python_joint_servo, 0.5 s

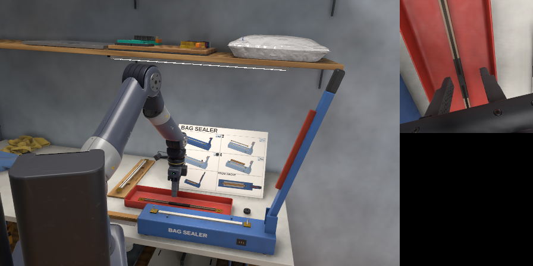R joints 43 53 82 0 46 70, 417 -334 61, -1 0 -100, 92 -38 -1, 44. Torso joints 542. Base. Camera -655 -75 685, 90 -30 -32, -30 -95 5
arm.servo_j([0.750, 0.921, 1.427, -0.006, 0.803, 1.216])
arm.gripper.move(0.044)
torso.move(0.542)
base.move(0.000, 0.000, 0.000)

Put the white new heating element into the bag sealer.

arm.servo_j([0.541, 0.929, 1.192, -0.007, 1.033, 0.813])
